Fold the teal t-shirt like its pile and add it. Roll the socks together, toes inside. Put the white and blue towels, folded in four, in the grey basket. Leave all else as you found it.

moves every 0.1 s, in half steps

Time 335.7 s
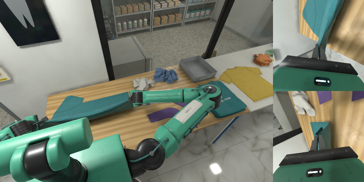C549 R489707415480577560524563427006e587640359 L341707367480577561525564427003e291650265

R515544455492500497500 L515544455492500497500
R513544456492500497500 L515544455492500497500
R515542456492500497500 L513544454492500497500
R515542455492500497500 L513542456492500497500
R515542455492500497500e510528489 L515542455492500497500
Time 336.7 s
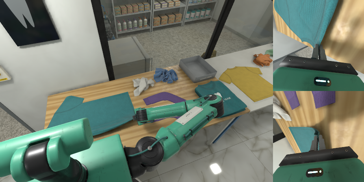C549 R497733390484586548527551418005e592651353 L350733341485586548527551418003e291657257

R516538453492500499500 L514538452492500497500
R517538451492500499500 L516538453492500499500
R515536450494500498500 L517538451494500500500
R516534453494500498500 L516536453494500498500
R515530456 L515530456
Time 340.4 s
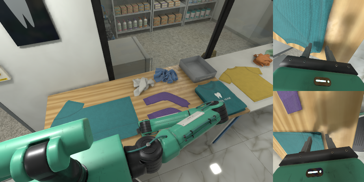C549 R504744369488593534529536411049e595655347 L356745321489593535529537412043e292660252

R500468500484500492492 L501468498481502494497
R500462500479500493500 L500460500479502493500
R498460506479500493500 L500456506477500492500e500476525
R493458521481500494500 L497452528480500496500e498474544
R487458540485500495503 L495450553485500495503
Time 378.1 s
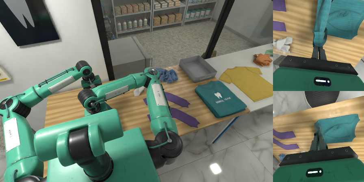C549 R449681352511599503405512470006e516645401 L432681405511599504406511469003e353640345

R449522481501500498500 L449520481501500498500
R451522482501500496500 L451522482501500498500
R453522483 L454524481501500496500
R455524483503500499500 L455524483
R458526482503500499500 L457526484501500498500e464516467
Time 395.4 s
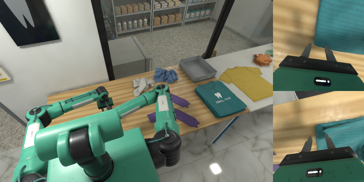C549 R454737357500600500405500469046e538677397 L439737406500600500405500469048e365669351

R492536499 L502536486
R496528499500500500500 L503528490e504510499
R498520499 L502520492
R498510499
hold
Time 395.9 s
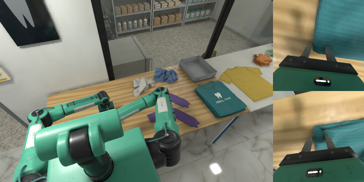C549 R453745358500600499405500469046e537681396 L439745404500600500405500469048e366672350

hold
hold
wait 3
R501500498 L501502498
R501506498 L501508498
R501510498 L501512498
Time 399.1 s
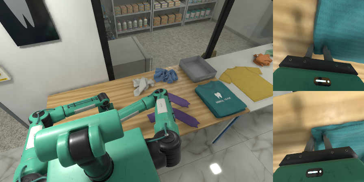C549 R452749357499600500405499468029e536683395 L438749404499600501405499469029e366674349

R497504497 L495506496
R497504497500500500495 L495504496500500500494
L495504496
R497504497499500497494 L495504496498500499494
R495504496 L493506496
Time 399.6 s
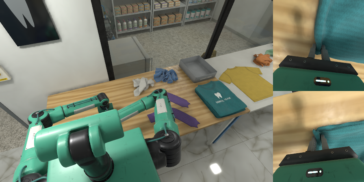C549 R451749357500600499405499469019e535684395 L437749403499600500405499469019e365674349

R496506499501500498495 L492506498501500498494
R497504497 L492504498
R495504496500500500494 L493506496500500500494
L493506496
R495506496500500500496 L492506498500500500495
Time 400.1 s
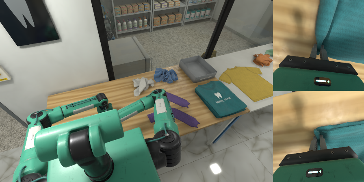C549 R450749357499600500405499469008e534684395 L436748403500600500405500469009e364674348

R495504496 L492506498
R495504496 L490506497499498502495
R495506496 L490504497
R495504496 L492504498
L492506498
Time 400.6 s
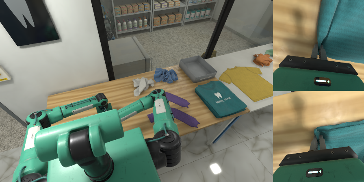C549 R449749356499600500405499469008e533684395 L435748403500600500405500469007e363674348

R497506497
hold
R499504497 L496506499500500500500
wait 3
R497496497 L493496496
R497484497 L491486495
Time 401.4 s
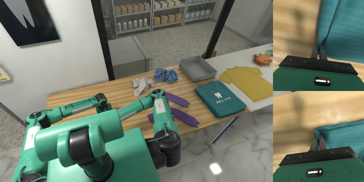C549 R448748356499600500405499469008e532684395 L435748402500600500405500469007e362674348

R496472494 L489472496
R494460494 L489458496
R489446494 L487446494
R489440494 L485438493
R489438494 L485438495
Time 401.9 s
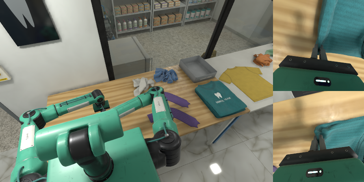C549 R446737355499600500405499468008e529679397 L432737401500600500405500469006e358668347

R489438494 L485438495
R487438494501502498500 L485438493
R487438496 L484436493e483464494
R487440494 L485438493e485462495
R485438493 L485438493
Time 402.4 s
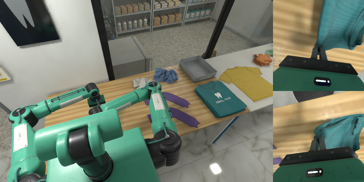C549 R443720354500600500405500469008e524671399 L427720400500600500405500468006e353659345

R484438493 L484440493
R482440492 L482438492
R480440491 L484438493
R480438491 L484438493
R480438491e472448501 L484438493
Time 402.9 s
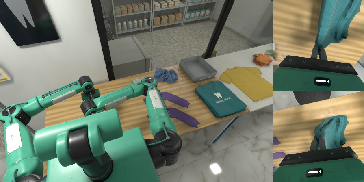C549 R437703353500600500405500469008e516661400 L423703398500600500405500468006e349651342

R481440494e482422505 L484438493
R485440493e485430501 L484438493e494464494
R487436494 L485438493
R493436496500498500500 L489436496
R499438497500496500500e501448498 L489438494500498500500
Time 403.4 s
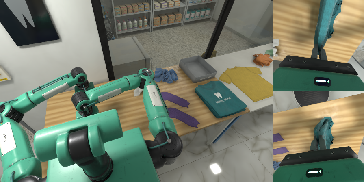C549 R433686351500600500405500468008e511645400 L418686397500600500405500468006e346642340

R502432501500494500500e506424494 L490430497500494500500
R504428501500492500500 L493426496499490502500
R508426501500490500500e513448494 L495426496499490502500
R511428504500490500500e520432490 L494428498500490500500
R511436504500490500500e520442490 L495436496500490500500
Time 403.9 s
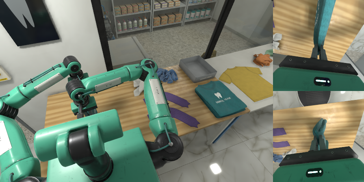C549 R434667352500600500408500461008e513626398 L416667397500600500408500461006e346632338

R511446504500490500500e517464493 L493446496500488500500e502458492
R513460506500486500500e521470494 L493460496502484501500e500452487
R516470509502480501500e526464492 L493468496502480501500e498462487
R520476509502476501500e528480497 L492476493502478501500
R525478512504474501500 L492478491504474501500
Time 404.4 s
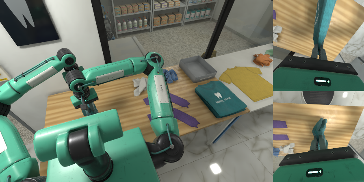C549 R438657354500600501415500447008e519616396 L413657396500600501415501447006e345622335

R529480516504474499500 L493480489504474501500
R530482518503474499500e536490499 L493480489502474501500
R530484518502474501500e544478493 L494484487502474501500
R530486518502474501500e543490497 L494486485502474501500
R530490518502474501500 L496490486502474501500
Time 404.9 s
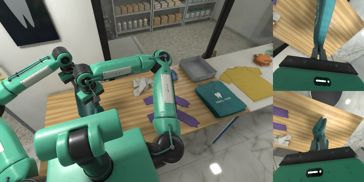C549 R446652360499600503431502428008e529614395 L411652393499600504431502428006e343619332

R525494521504476499500 L495494488502474501500
R522496522504476499500e530498497 L495496488504474499500
R521498519506474500500e534486492 L495496488506474500500
R521498519506474500500e529494495 L498498487506474500500
R520498521507474498500e525506500 L501498485506476500500
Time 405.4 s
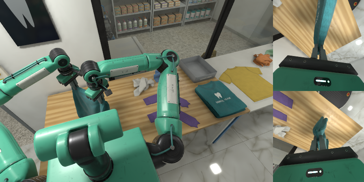C549 R452652366498600508450506413008e538613395 L410652390498600508451506413006e341617329

R517498525507476498500 L499498485506476500500
R517498525506476500500 L499498485506474500500
R515498524506474500500e528500497 L499498485507474498500
R515500524507474498500e530486491 L501498484507474498500
R513498525507476498500e525494494 L502498482504474499500
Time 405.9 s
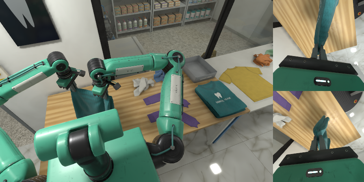C549 R456652373497599513473512405008e545613394 L409652386496599514473512405006e338616325

R511498525506476500500e517510499 L501498484504476499500
R508498526507474498500e516514503 L502498486507476498500
R508498526507474498500 L504498487509474499500
R507498523509476499500 L506498483509476499500
R507498523509476497500 L506496483509476497500e497490491
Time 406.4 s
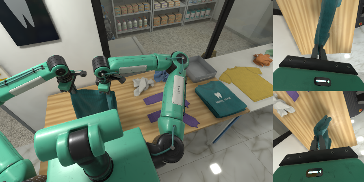C549 R458652381494598519496519402007e550615393 L410652383494598519496519402006e337614322

R505498523509476497500 L507498484508476496500e497490491
R503498522509476497500 L507498484508476496500
R503498524509476497500 L507498485509476497500
R503498524509476497500 L507498485509476497500
R501498521509480497500 L507498485508478496500
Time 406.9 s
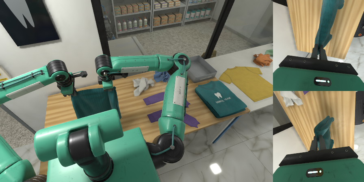C549 R459652388493596526519527406007e552618394 L412652379492596526519527406006e336612320

R501498517507484498500 L509498486507482498500
R500498513504486499500 L506498489504486499500
R499498508504490499500 L505498491504490499500
R501498503
R501498498
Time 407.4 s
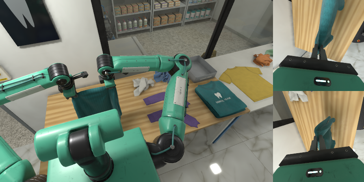C549 R459652392491595529529531409007e553619394 L413652377490595529530531410006e336610319

hold
hold
hold
hold
hold
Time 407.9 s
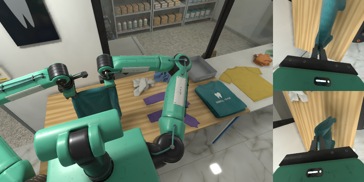C549 R459652392491595529529531409007e553619394 L413652377490595529530531410006e336610319

hold
hold
hold
hold
hold
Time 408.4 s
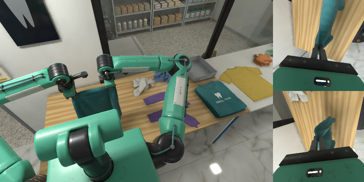C549 R459652392491595529529531409007e553619394 L413652377490595529530531410006e336610319

hold
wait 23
R501494498 L501492498
R501480498e500482500 L501480498e500482500
R501466496e500466500 L501466498e500466500
R501462496e500462500 L501462496e499462502
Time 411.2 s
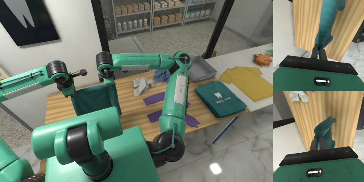C549 R459648392491595529529531409007e553614394 L413648377490595529530531410006e337606319

R501470496e499474502 L501472496e499474502
Re499490502 L501486498
hold
hold
hold
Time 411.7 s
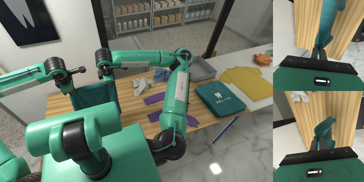C549 R459645392491595529529531409007e553611394 L413645377490595529530531410006e336602319

hold
hold
hold
hold
B500499500
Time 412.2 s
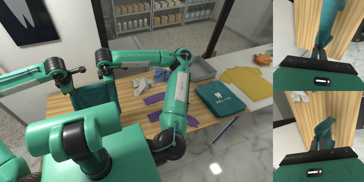C549 R459644392491595529529531409007e553611394 L413644377490595529530531410006e337602319

B500496500
B499492500
B498487500
B498482500
B498477500
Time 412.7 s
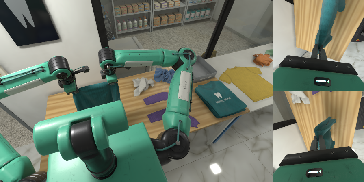C549 R464644393491595529529531409007e559611395 L418644378490595529530531410006e342602320

B497473500
B496468500
B496464500
B495460500
B495456499
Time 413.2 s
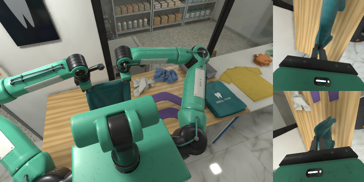C549 R482644396491595529529531409007e577611398 L436644382490595529530531410006e360602324

B494452499
B494448500
B494445500
B494442500
B493439500
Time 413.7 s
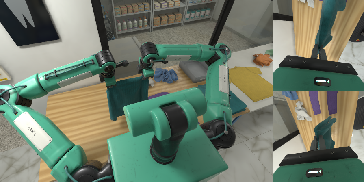C549 R508644402491595529529531409007e605611404 L461644387490595529530531410006e388602330

B492436500
B492434500
B492432500
B492430499
B492429499
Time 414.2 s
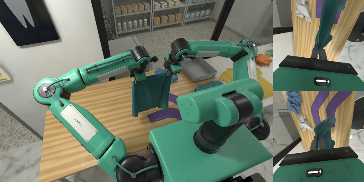C549 R547644409491595529529531409007e642611411 L501644395490595529529531409006e425602337

B492428500
B492428500
B491426500
B491426500
B492426500
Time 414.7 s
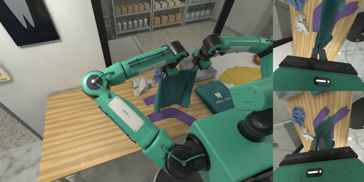C549 R587644418491595529529531409007e681611419 L541644403490595529529531409006e464602345

B492427499
B492427500
B492428500
B492429500
B492432499
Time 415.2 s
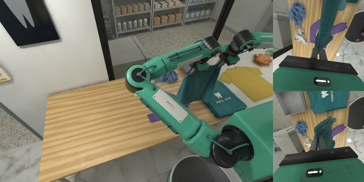C549 R623644425491595529529531409007e721611427 L577644410490595529529531409006e504602353

B492434500
B492436500
B493438500
B494441500
B494445500
